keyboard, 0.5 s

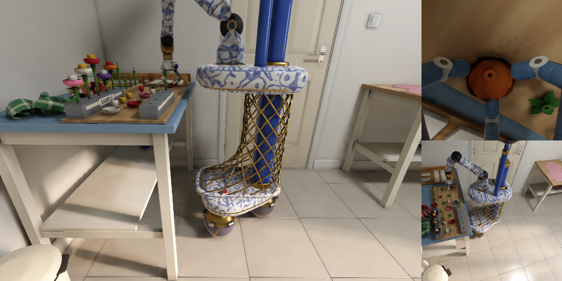R -252 186 1305, -1 100 0, -98 0 -17, 49, tips 0 -35 135, 27 16 133, -27 16 133. Base. Camera 1015, 0 39 92, 100 -1 0

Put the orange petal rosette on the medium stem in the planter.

> r6 x17 thumb 0 3 1 index -3 -2 -3 middle 4 -3 -2
